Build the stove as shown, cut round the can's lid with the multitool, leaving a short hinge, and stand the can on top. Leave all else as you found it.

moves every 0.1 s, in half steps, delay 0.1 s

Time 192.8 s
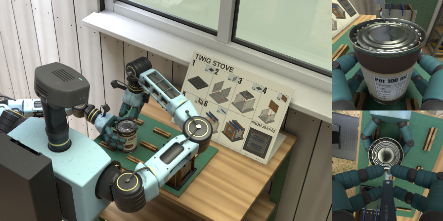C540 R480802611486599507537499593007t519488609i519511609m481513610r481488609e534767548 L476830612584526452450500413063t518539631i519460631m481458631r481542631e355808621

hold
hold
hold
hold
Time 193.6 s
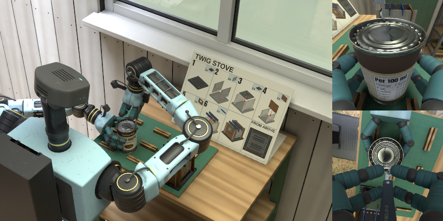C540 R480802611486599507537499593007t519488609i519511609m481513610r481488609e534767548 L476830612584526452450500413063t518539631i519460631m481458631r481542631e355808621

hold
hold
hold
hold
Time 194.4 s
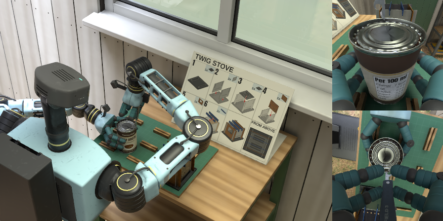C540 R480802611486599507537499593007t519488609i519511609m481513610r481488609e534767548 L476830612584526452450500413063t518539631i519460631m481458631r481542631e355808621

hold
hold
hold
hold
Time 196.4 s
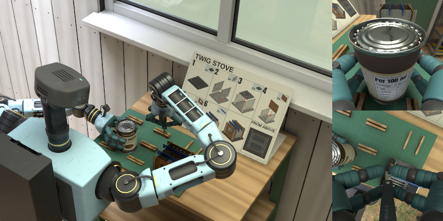C540 R514796595510595529595499469007t519488609i519511609m481513609r481488609e550764518 L476830612584526452450500413063t518539631i519460631m481458631r481542631e355808621

R565498466507592495500
R565498466507592492500e501488482
R565500466507592492500e499488490
R565498466505592491500e498488495
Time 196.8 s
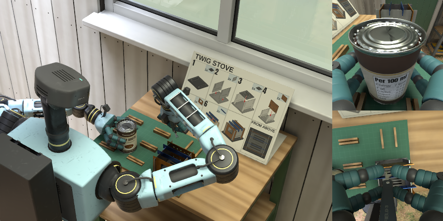C540 R525796590526593524568499427007t519488609i519511609m481513609r481488609e550763514 L476830612584526452450500413063t518539631i519460631m481458631r481542631e355808621

R565498466505592491500e496480495
R564498468503590490500e490464497
R566498469501590489500e484448496
R566498469500590488500e479440500
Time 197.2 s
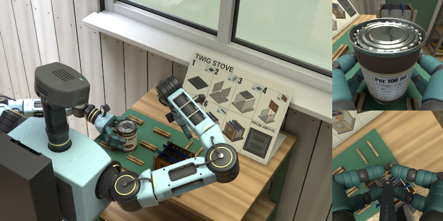C540 R535796585539592510525499403007t519488609i519511609m481513609r481488609e549758513 L476830611584526452451500413063t518539631i519460631m481458631r481542631e355808621

R567498467499592490500e476438502
R566496469499588490500e474440506
R548496477499564493500e478454506
R527496485498538495500
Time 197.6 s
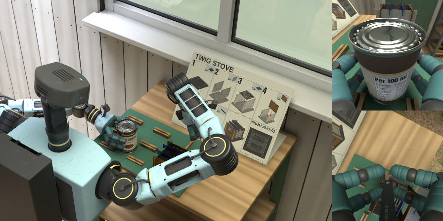C540 R546796580543590490479499402007t519488609i519511609m481513609r481488609e546749513 L476830612584526452451500413063t518539631i519460631m481458631r481542631e355808621

hold
R502498497
hold
hold
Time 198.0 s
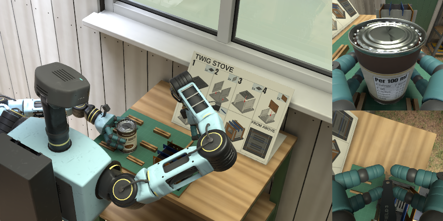C540 R547796579543589486472499404007t519488609i519511609m481513609r481488609e545748513 L476830611584526452451500413063t518539631i519460631m481458631r481542631e355808621

hold
hold
R498498499
hold
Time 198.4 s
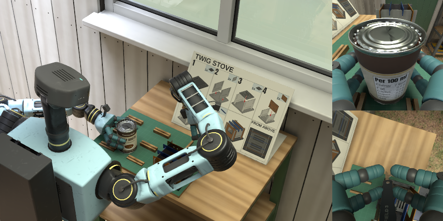C540 R547796579543589486472499404007t519488609i519511609m481513609r481488609e545748513 L476830611584526452451500413063t518539631i519460631m481458631r481542631e355808621

hold
hold
R519500490499528497500
R541500480498554495500e489486515
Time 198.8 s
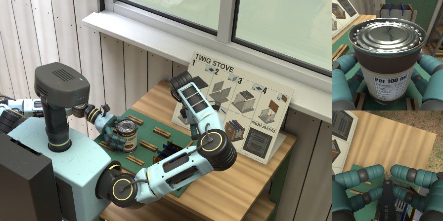C540 R547796579543589485470499405007t519488609i519511609m481513609r481488609e545748513 L476830611584526452451500413063t518539631i519460631m481458631r481542631e355808621

R561500473498578492500e487486523
R568498470496586491500e490490526
R571498469495590493500e493502533
R572498467492592493500
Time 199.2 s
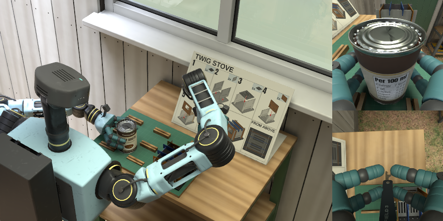C540 R559796574533587463428499431007t519488609i519511609m481513609r481488609e543746517 L476830611584526452451500413063t518539631i519460631m481458631r481542631e355808621

R572498467492592493500
R572498467492592493500e491508543
R571502464490590494500e484502553
R573510465490588494500e476502558
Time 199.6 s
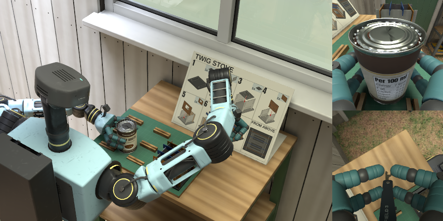C540 R569796569515584448405498469007t519488609i519511609m481513609r481488609e542748523 L476830611584526452451500413063t518539631i519460631m481458631r481542631e355808621

R569536463491574495500
R565568466496558495500
R555598467498534496500e525568512
R546616468499518497500e531574499
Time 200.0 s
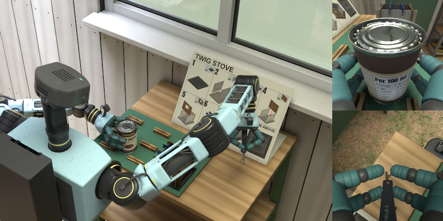C540 R579805564497582443400499505007t519488609i519511609m481513609r481488609e542753529 L476830611584526452451500413063t518539631i519460631m481458631r481542631e355808621

R537624471
R531622474
R523608481e518562501
R516590488
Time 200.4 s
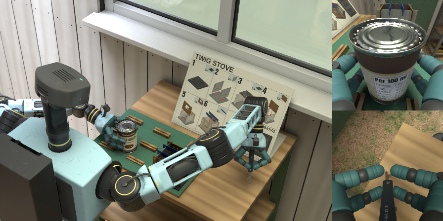C540 R584824560495582442400500508007t519488609i519511609m481513609r481488609e546764529 L476830611584526452451500413063t518539631i519460631m481458631r481542631e355808621

R508570502
R503552515
R501542526
R499538530
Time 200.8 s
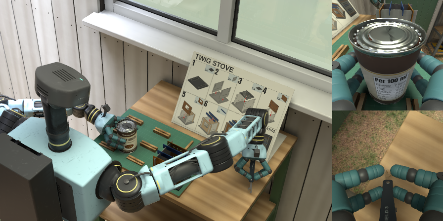C540 R586833562495582443400500508007t519488609i519511609m481513609r481488609e546770532 L476830611584526452451500413063t518539631i519460631m481458631r481542631e355808621

R501544526
R501542523
R500542521
R500540516
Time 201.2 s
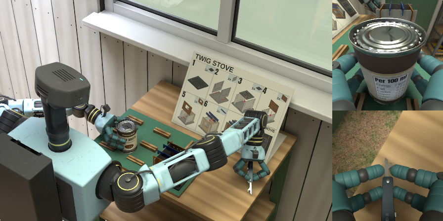C540 R586840566495582443400500508007t519488609i519511609m481513609r481488609e542777539 L476830611584526452450500413063t518539631i519460631m481458631r481542631e355808621

R499530511
Rr500522478
hold
hold
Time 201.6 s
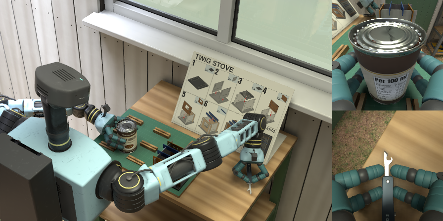C540 R586844568495582443400500508007t519488609i519511609m481513609r481488609e540781542 L476830611584526452450500413063t518539631i519460631m481458631r481542631e355808621

hold
hold
hold
hold
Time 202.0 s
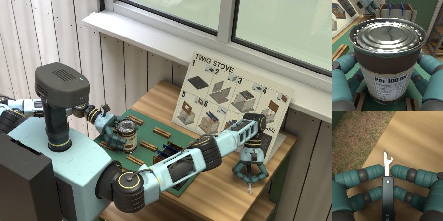C540 R586844568496582443400500507007t519488609i519511609m481513609r481488609e540781542 L476830611584526452450500413063t518539631i519460631m481458631r481542631e355808621

Rt500495500i500505501m500481478r500518480
Rt500490500i500511501m500486481r500513483
Rm500488482r500511483
Ri500507500m500489484r500510485
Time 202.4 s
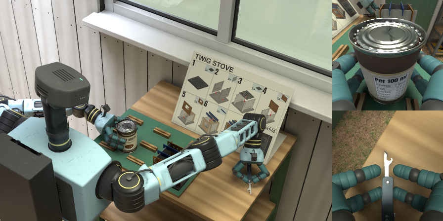C540 R586844568496582443400500507022t519481609i519519610m481513606r481487606e540781542 L476830611584526452450500413063t518539631i519460631m481458631r481542631e355808621

Rm500491487r500509488
Rt500499500m500492490r500508491
Rm500493493r500507493
Rm500494495r500506495
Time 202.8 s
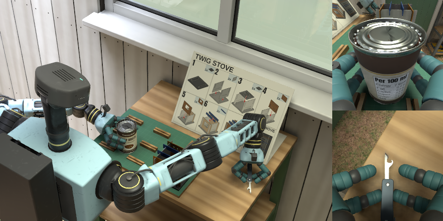C540 R586844568496582443400500507027t519478609i519522609m481513603r481486603e540781542 L476830611584526452450500413063t518539631i519460631m481458631r481542631e355808621

Rm500495496r500505497
Rm500497498r500503498
Rm500498499r500502500
Rm500499501r500501501
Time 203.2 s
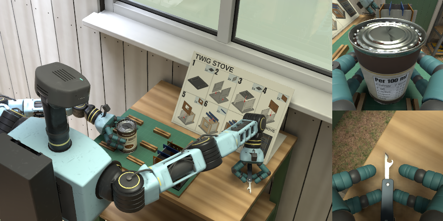C540 R586844568496582443400500507028t519478609i519522609m481514603r481486603e540781542 L476830611584526452450500413063t518539631i519460631m481458631r481542631e355808621

Rm500501502r500500502
Rm500502502r500499502
Rm500503502r500498502
R498498496m500503502r500496502
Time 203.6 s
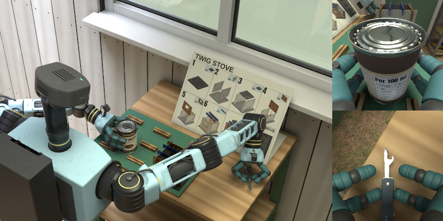C540 R586844568496582443400500507028t519478609i519522609m481517606r481484606e540781542 L476830611584526452450500413063t518539631i519460631m481458631r481542631e355808621

Rm500504503r500496502
Rm500505503r500495502
hold
Rr500497501
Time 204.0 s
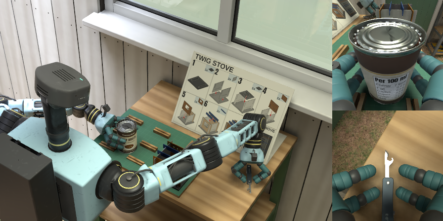C540 R586844568496582443400500508028t519478609i519522609m481521609r481480608e540781542 L476830611584526452450500413063t518539631i519460631m481458631r481542631e355808621

hold
hold
hold
hold
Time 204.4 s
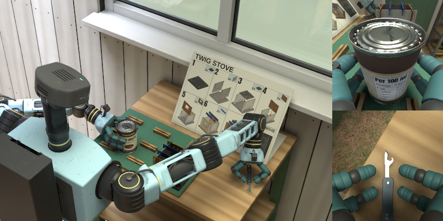C540 R586844568496582443400500507028t519478609i519522609m481522609r481478609e540781542 L476830611584526452450500413063t518539631i519460631m481458631r481542631e355808621

hold
hold
hold
R498488496 L499478497
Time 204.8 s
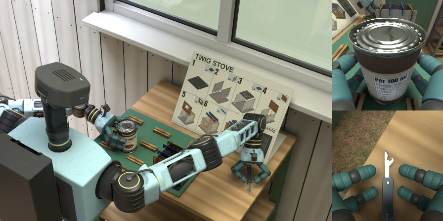C540 R586844568496582443400500507028t519478609i519522609m481522609r481478609e540781542 L476830611584526452450500413063t518539631i519460631m481458631r481542631e355808621

R498474496 L503456495
R498446496 L511432488500502500500
R494418494 L524420479
R483396486509500500500 L538418466500504500500e539478529
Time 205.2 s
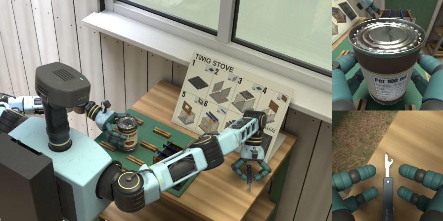C540 R586838568496582443400500507028t519478609i519522609m481522609r481478609e542776540 L478822610584526452450500413063t518539631i519460631m481458631r481542631e356806623

R469382478517500498500 L550420457500506500500
R450376467529500498500 L558422450500508500500
R438378460536500497500 L562424448501508498500
R437394462535500499500 L566432445501506498500
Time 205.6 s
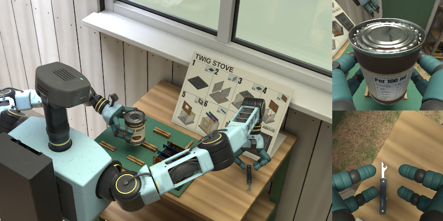C540 R581819564498589454400501507028t519478609i519522609m481522609r481478609e548760521 L486810604582526449447500415063t518539631i519460631m481458631r481542631e365803628

R447414468530500501500 L568442445501506498500
R465446480518502501500 L572456442500506500500
R481470489 L572470442500508500500
R491488495503502502500 L573482440500508500500e593488511
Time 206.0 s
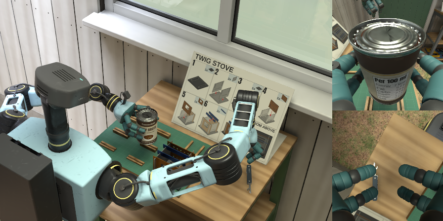C540 R574809561498594466400501507028t519478609i519522609m481522609r481478609e549756507 L498803595580526445443500418063t518539631i519460631m481458631r481542631e379801632

L573492440500508500500
L574496439501508498500
L573498440
L569500443501506498500
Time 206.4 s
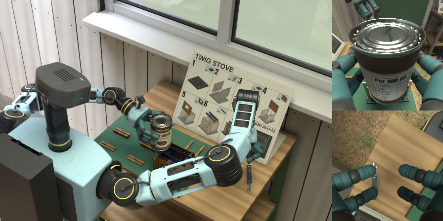C540 R574808560497594466400500507028t519478609i519522609m481522609r481478609e549756507 L510802585577526442439500420063t518539631i519460631m481458631r481542631e394800632

L561502449500506500500
L541510464t500492499i500514499m500513499r500486499
L524516479
L508518491
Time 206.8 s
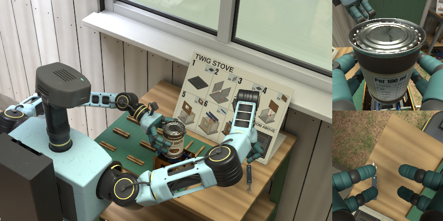C540 R574809560497594466400500507028t519478609i519522609m481522609r481478609e549756507 L519803579575526439437500422063t518539631i519460631m481458631r481542631e404801630

L500516496
hold
hold
hold
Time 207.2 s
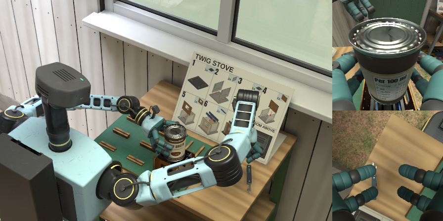C540 R574808560497594466400500507028t519478609i519522609m481522609r481478609e549756507 L519805578575526440437500422063t518539631i519460631m481458631r481542631e404802630

L497502501
hold
hold
hold
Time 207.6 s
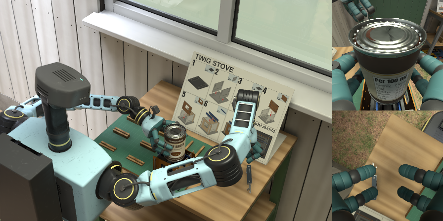C540 R574808560497594466400500507028t519478609i519522609m481522609r481478609e549756507 L519805578575526440437500422063t518539631i519460631m481458631r481542631e404802630

R497498501
R499498502
hold
hold
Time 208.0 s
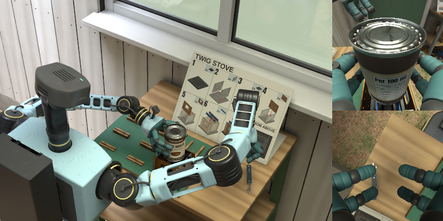C540 R574808561497594466400500507028t519478609i519522609m481522609r481478609e549756507 L519805578575526440437500422063t518539631i519460631m481458631r481542631e404802630

R497498501
hold
hold
hold
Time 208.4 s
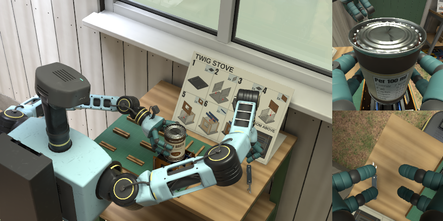C540 R574808561497594466400500507028t519478609i519522609m481522609r481478609e549756507 L519805578575526440437500422063t518539631i519460631m481458631r481542631e404802630

hold
L498504499t500493500i500512499m500511499r500488500
Lt500502501i500501501m500501501r500499501
Lt500514501i500488501m500489501r500511501
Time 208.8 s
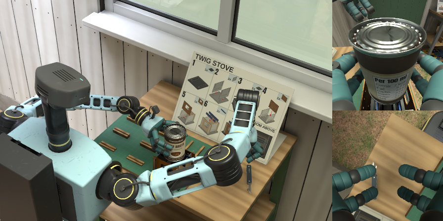C540 R574808561497594466400500507028t519478609i519522609m481522609r481478609e549756507 L519805578575526440437500422064t518540631i519460631m481458631r481542631e404802630

Lt500518500i500482500m500484500r500516500
L497500501t500516499i500482499m500484499r500516499
Li500490499m500490499r500510499
Lm500496499r500504499
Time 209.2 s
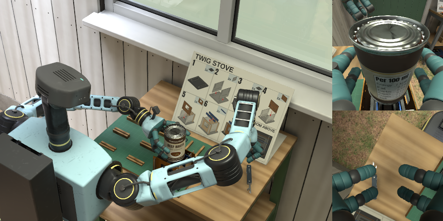C540 R574808561497594466400500507028t519478609i519522609m481522609r481478609e549756507 L519806579575526440437500422099t518558631i519443631m481443632r481557631e404802630

Lr500501500
Lt501500500
hold
L494498503
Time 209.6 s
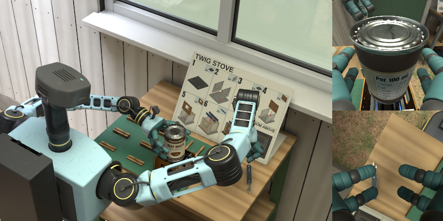C540 R574808561497594466400500507028t519478609i519522609m481522609r481478609e549756507 L519806579575526440437500422100t519559631i519442631m481442631r481558631e404802630

L482496511
L469492522
L452486535503498502500t499500500
L438478548506494506500
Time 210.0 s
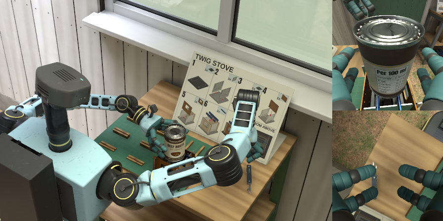C540 R574808561497594466400500507028t519478609i519522609m481522609r481478609e549756507 L516805581575527440438500422100t519559631i519442631m481442631r481558631e400802631

L426468557509492512500
L418462564510492515500
L414460566512492516500e416446519
L418462564512492516500
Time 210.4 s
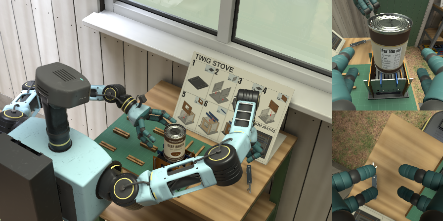C540 R574808561497594466400500507028t519478609i519522609m481522609r481478609e549756507 L504800591576534445442500419100t518559631i519442631m481442631r481558631e388796634

L428466554511492513500
L448474539507494511500
L468484523
hold
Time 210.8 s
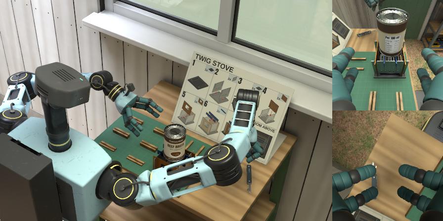C540 R574808561497594466400500507028t519478609i519522609m481522609r481478609e549756507 L494796598576542450445500417100t518559631i519442631m481442631r481558631e379790635

L494496503
hold
hold
hold
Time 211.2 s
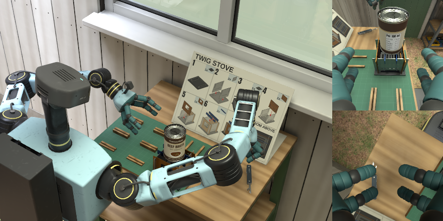C540 R574808561497594466400500507028t519478609i519522609m481522609r481478609e549756507 L494796599576542450445500417100t518559631i519442631m481442631r481558631e378790635

hold
hold
hold
hold
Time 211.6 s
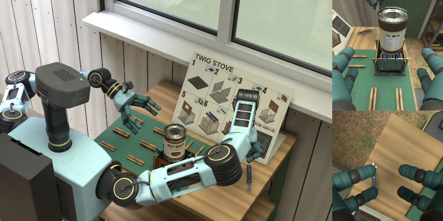C540 R574808561497594466400500507028t519478609i519522609m481522609r481478609e549756507 L494796599576542450445500417100t518559631i519442631m481442631r481558631e378789635

hold
hold
hold
hold
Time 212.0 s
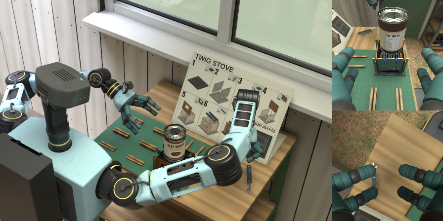C540 R574808561497594466400500507028t519478609i519522609m481522609r481478609e549756507 L494796599576542450445500417100t518559631i519442631m481442631r481558631e378789635

hold
hold
hold
hold
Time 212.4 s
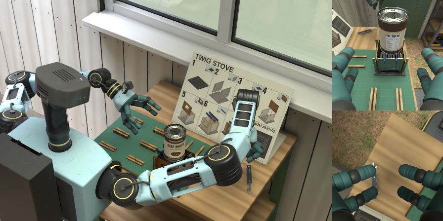C540 R574808561497594466400500507028t519478609i519522609m481522609r481478609e549756507 L494796599576542450445500417100t518559631i519442631m481442631r481558631e378789635

done
